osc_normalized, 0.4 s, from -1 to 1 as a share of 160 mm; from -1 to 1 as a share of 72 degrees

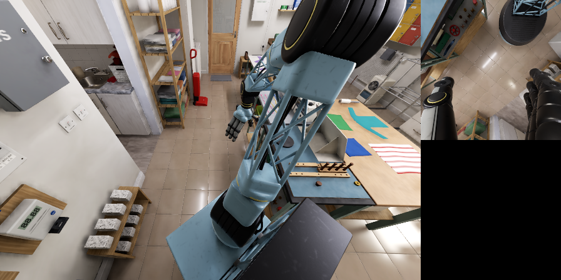R 406 -399 340, 0 0 -100, 0 100 0, 152, tips 0 -92 176, 30 90 178, 0 90 178, -30 90 178. Base. Camera 3 155 947, 54 -41 -73, -61 -79 0

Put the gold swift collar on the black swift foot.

[-0.002, -0.004, 0.000, 0.000, 0.000, 0.000, -1.00, 0.000, 0.000, 0.000, 0.000, 0.000, 0.000, 0.000, 0.000, 0.000, 0.000, 0.000, 0.000, 0.209, -0.020, -0.159]
